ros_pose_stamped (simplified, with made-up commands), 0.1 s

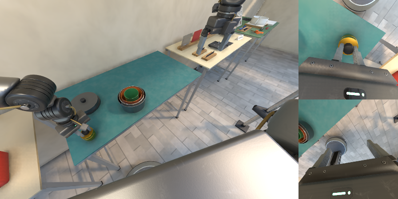R 494 -430 347, 0 0 -100, 0 -100 0, 110. L 403 232 65, 0 0 -100, -58 81 0, 28. Base. Camera 124 -22 559, 61 -18 -77, -29 -96 0
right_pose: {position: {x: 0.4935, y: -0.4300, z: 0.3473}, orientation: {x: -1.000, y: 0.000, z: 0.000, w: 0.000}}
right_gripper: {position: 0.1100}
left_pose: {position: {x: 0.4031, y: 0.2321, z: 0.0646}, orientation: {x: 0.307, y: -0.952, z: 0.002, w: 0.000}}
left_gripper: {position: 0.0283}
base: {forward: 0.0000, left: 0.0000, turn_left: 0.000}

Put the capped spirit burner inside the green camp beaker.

right_pose: {position: {x: 0.4931, y: -0.4303, z: 0.3477}, orientation: {x: -1.000, y: 0.000, z: 0.000, w: 0.000}}
left_pose: {position: {x: 0.4205, y: 0.2029, z: 0.0974}, orientation: {x: 0.336, y: -0.942, z: 0.002, w: 0.000}}
left_gripper: {position: 0.0003}
base: {forward: 0.0001, left: 0.0000, turn_left: 0.000}
